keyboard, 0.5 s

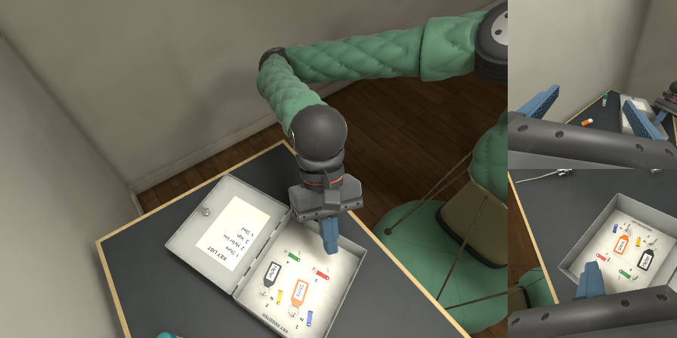R 106 508 181, 14 80 -58, -97 -1 -24, 0. L 178 259 -219, -93 7 37, 37 13 92, 110. Camera 576, -5 82 57, 100 6 0

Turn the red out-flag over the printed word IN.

R> a1 r25 w24 k6 l1
